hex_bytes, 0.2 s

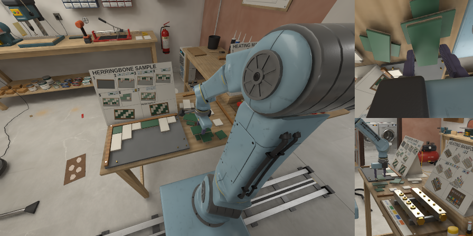R 112 469 392, 1 100 1, 25 0 -97, 48. Base. Head -15 47. Camera 534, 0 73 68, 100 0 0

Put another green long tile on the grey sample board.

5997647378267ED80278A800800800800800
